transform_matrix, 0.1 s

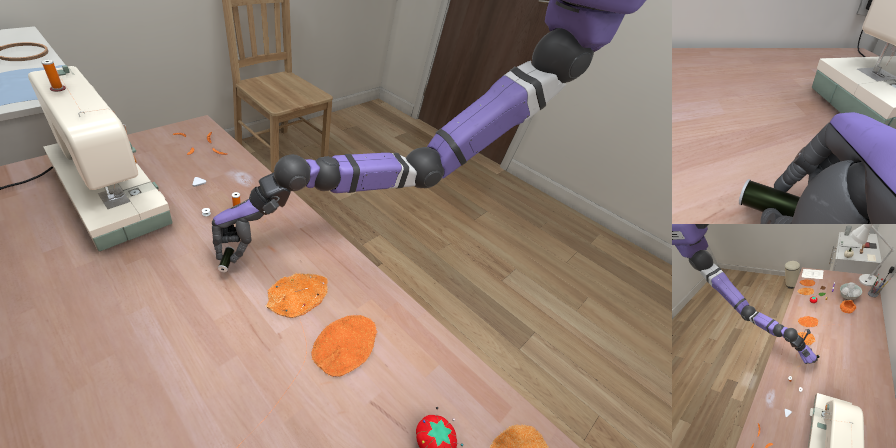R 654 -368 45, 39 21 -90, 50 -86 2, 0, tips 15 33 121, 16 64 123, 7 32 76, -8 28 69, -17 30 59. Base. Camera 993 117 688, -62 -40 -68, -61 78 10
matrix: 0.768 0.505 0.394 0.654 0.461 -0.863 0.207 -0.368 0.445 0.023 -0.895 0.045; gripper: 0.000; thumb: 0.015 0.033 0.121; index: 0.016 0.064 0.123; middle: 0.007 0.032 0.076; ring: -0.008 0.028 0.069; little: -0.017 0.030 0.059
base: 0.000 0.000 0.000

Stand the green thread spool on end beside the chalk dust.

matrix: 0.763 0.560 0.323 0.638 0.551 -0.825 0.127 -0.382 0.337 0.082 -0.938 0.075; thumb: 0.016 0.045 0.118; index: 0.018 0.051 0.119; middle: 0.007 0.032 0.073; ring: -0.008 0.028 0.066; little: -0.016 0.030 0.058
